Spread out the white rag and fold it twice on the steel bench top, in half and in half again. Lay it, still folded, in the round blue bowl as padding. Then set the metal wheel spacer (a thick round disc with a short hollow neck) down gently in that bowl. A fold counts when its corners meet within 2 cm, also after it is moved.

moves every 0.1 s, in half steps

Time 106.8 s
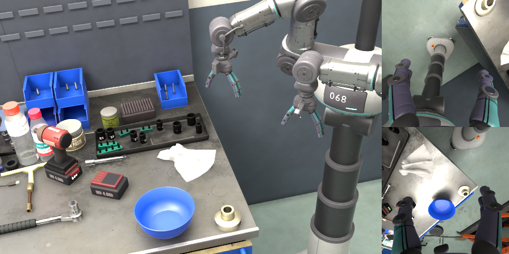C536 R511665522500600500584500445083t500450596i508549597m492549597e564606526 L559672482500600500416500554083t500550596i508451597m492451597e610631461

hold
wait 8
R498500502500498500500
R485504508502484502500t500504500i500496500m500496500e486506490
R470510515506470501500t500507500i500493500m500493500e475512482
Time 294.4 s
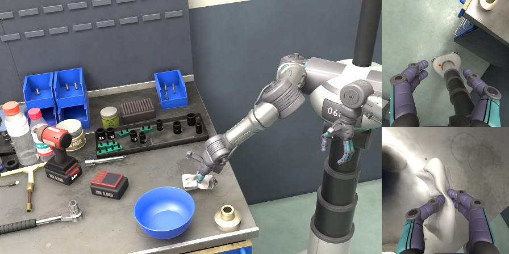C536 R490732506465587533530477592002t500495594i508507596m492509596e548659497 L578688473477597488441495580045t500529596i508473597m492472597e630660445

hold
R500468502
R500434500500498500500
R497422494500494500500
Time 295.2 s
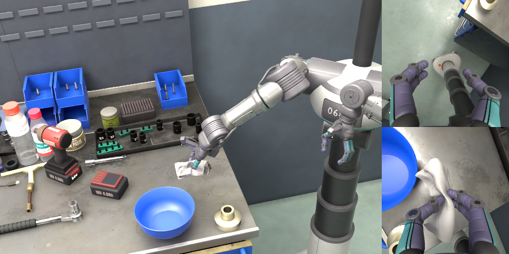C536 R485714500459587526512477597002t500495594i508507596m492509596e551648499 L578688473477597488441495580045t500529596i508473597m492472597e630660445

R469498458500464502500i500489495
R469500458500462502500
R469500458498462502500e480510503
R469500458498464502500e480514501
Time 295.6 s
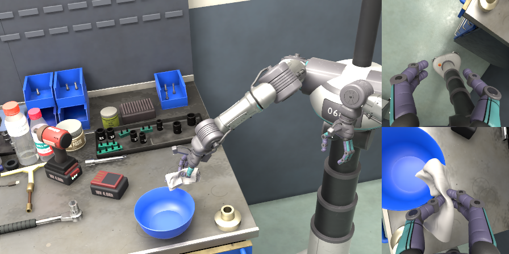C536 R478714490452587513485477596002t500495594i508507595m492508596e546650500 L578688473477597488441495580045t500529596i508473597m492472597e630660445

R469498458500464502500e478516501
R469498458500462502500e474514504
R471502458500462500500e473518506
R469504458498464500500e469522507
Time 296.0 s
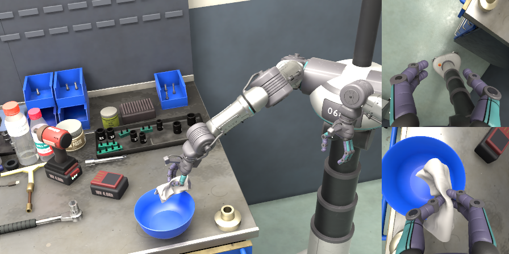C536 R472714481450586499459477588001t500494594i508506595m492508596e541653501 L578689473477597488441495580045t500529596i508473597m492472597e630660445

R469508458498464502500t500513493e467528507
R472524464500470502500e467538507
R478542473500478500500e469548507
R485554484500488500500e478556501
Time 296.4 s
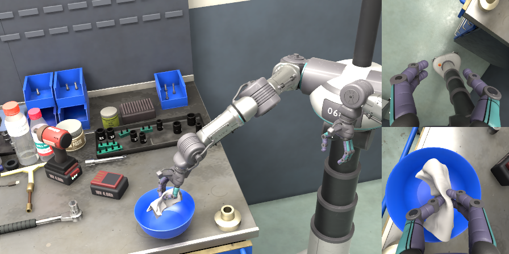C536 R466720474450586489443477579001t500494594i508506595m492508596e534661503 L578688473477597488441495580045t500529596i508473597m492472597e630660445

R493558491i500489495
R495560495
R495558495498500500500
R496546499
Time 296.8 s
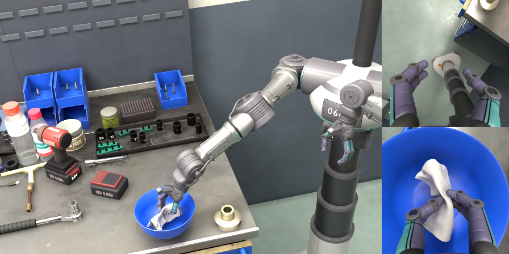C536 R465733473450586488442477578001t500494594i508506595m492508596e531674504 L578688473477597488441495580045t500529596i508473597m492472597e630660445

R498532500
R500516500
R502506500
hold
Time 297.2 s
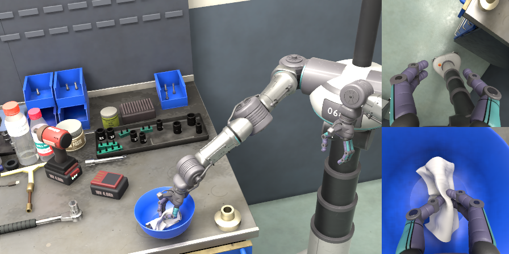C536 R465736472450586488442477578001t500494594i508506595m492508596e530678505 L578688473477597488441495580045t500529596i508473597m492472597e630660445

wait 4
R498498500
hold
R500498502
hold
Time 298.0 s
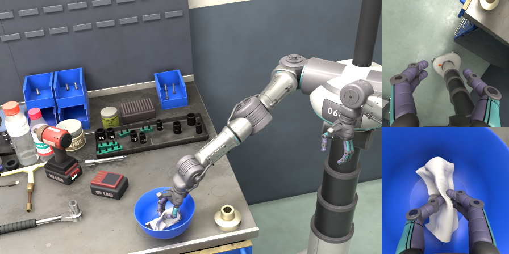C536 R464736473450586488442477578001t500494594i508506595m492508596e529678505 L578688473477597488441495580045t500529596i508473597m492472597e630660445

hold
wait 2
R500502500m500488495
Rt500508496i500494498m500493497
R500502500t500497500i500503500m500501500
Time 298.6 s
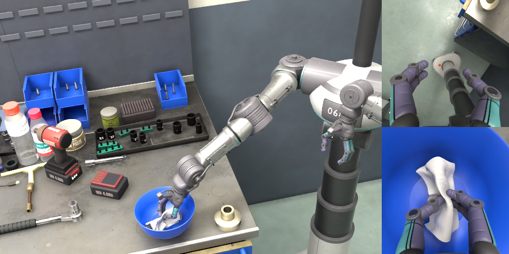C536 R464736472450586488442477578001t500494594i508506596m492508596e529678505 L578688473477597488441495580045t500529596i508473597m492472597e630660445

R500504500t500490502i500509501m500508501
R500504502t500488502i500510501m500509501
R500504502
R500504500t500496500
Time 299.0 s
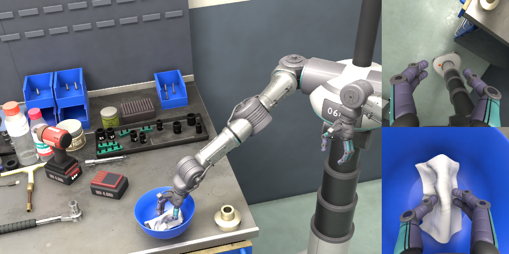C536 R464737473450586488442477578018t500485596i508514596m492514597e529679505 L578688473477597488441495580045t500529596i508473597m492472597e630660445

R500504500m500501500
R500504500498500498500t500498500i500502500m500502500
R500504500495500497500
R500504500493500495500t500497500i500503500m500503500
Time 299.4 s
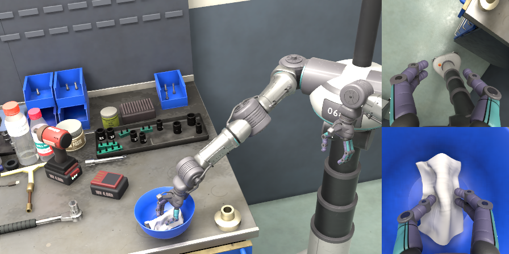C536 R464739473451586487442479579025t500482596i508517597m492517597e529679506 L578688473477597488441495580045t500529596i508473597m492472597e630660445

R500504502493500495500t500499500i500502500m500501500
R500506502493500495500t500497500i500504500m500504500
R500506500495500495500t500499500i500502500m500502500
R500506500495500495500t500496500i500504500m500504500
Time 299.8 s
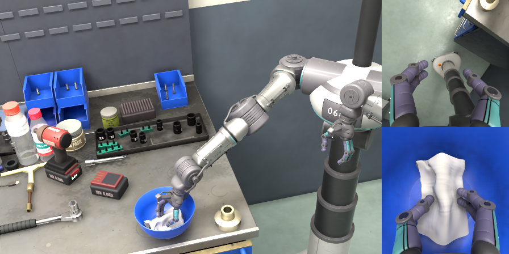C536 R464740472454587483441485579030t500479596i508520597m492520597e527680507 L578688473477597488441495580045t500529596i508473597m492472597e630660445

R500506502493500495500t500498500i500501500m500501500
R500506502493500495500t500495500i500504500m500504500
R500504500493500497500t500498500i500501500m500501500
Rt500495500i500504500m500504500
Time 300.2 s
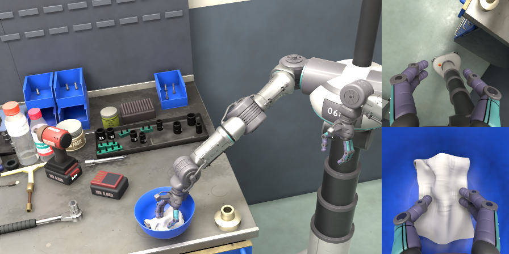C536 R464741473457588478441491580036t500476596i508523597m492523597e526680508 L578688473477597488441495580045t500529596i508473597m492472597e630660445

R500502500t500491500i500507500m500508500
Rt500490500m500510500
Rt500492499m500509499
Rt500494500m500507499
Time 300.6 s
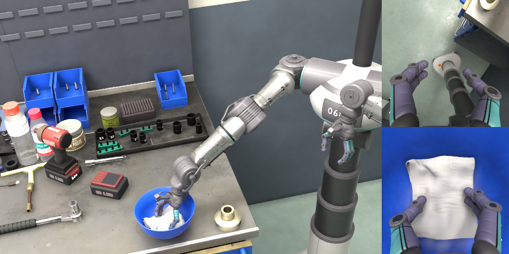C536 R464741472457588478441491580049t500469596i508529597m492530597e526680508 L578688473477597488441495580045t500529596i508473597m492472597e630660445

Rt500496500m500504499
Rm500499500
Rt500499500m500497501
Rt500505500i500497500m500496501
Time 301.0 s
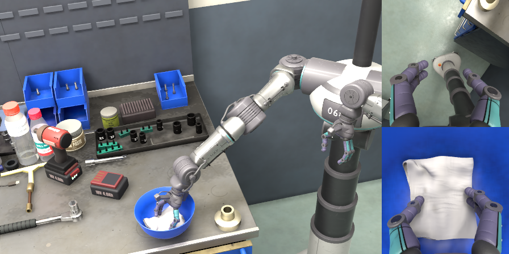C536 R464741472457588478441491580054t500466596i508530597m492532597e526680508 L578688473477597488441495580045t500529596i508473597m492472597e630660445

Rt500510500i500493500m500493501
Rt500515499i500490499m500491500
hold
Rt500508499i500493499m500492499
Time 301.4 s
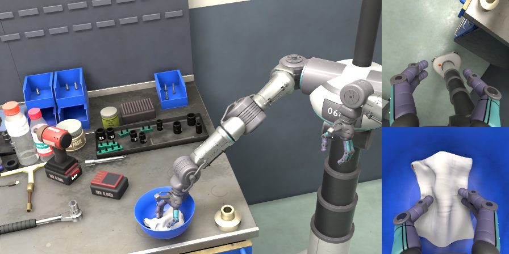C536 R464741472457588478441491580034t500479595i508521596m492526597e526680508 L578688473477597488441495580045t500529596i508473597m492472597e630660445

R502498502t500504500
R507480505t500498501i500501501m500498500
R511462506t500490501i500509501m500506500
R515452508t500486501i500514501m500511501
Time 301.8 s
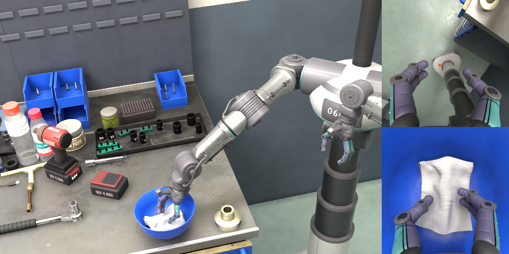C536 R466736473457588478441491580037t500476596i508523597m492525597e527673506 L578688473477597488441495580045t500529596i508473597m492472597e630660445

R515448508t500488500m500510500
R518442509t500493500m500506500
R520434511
R520430511
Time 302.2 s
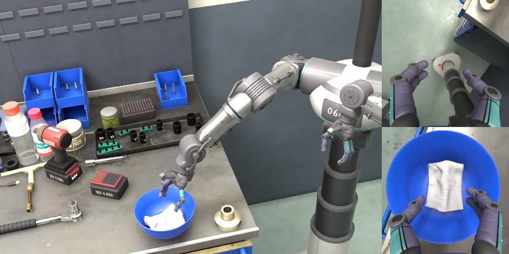C536 R470723475457588478441491580054t500467596i508532597m492533597e532659505 L578688473477597488441495580045t500529596i508473597m492472597e630660445

R518436509
R511460506
hold
hold
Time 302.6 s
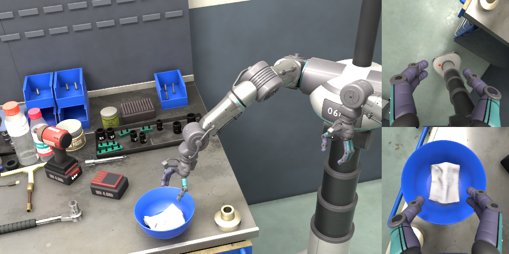C536 R472716476457588478441491580055t500467596i508532597m492533597e535651505 L578688473477597488441495580045t500529596i508473597m492472597e630660445

hold
hold
R543502503497490496500i500501500
R588506506497480494500
R608508507497476496500t500499500
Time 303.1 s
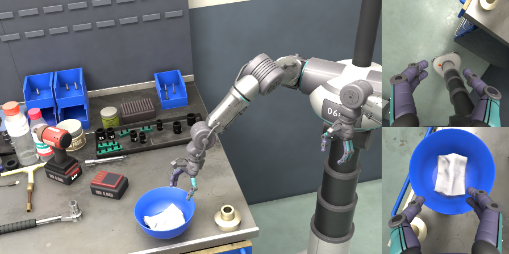C536 R481717477461588474435494576055t500467596i508533597m492533597e538645507 L577688473477597488441495580045t500529596i508473597m492472597e630660445

R608510507497476496500
R606510506495476495500
R602512506495476495500
R583532503497480496500
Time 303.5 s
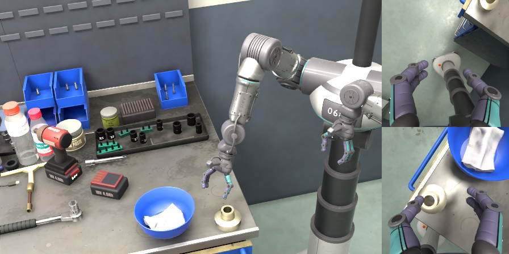C536 R504719478469588465422498563056t500466596i508533597m492533597e535634517 L578688473477597488441495580045t500529596i508473597m492472597e630660445

R561550499497486496500e459530509
R530538497e473528498
R510514498
hold
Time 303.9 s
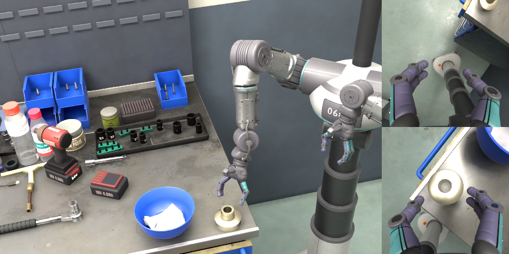C536 R512726477473588462418500558056t500466596i508533597m492533597e529639518 L578688473477597488441495580045t500529596i508473597m492472597e630660445

hold
R493516493t500501500
R488534486i500499500
R485542484
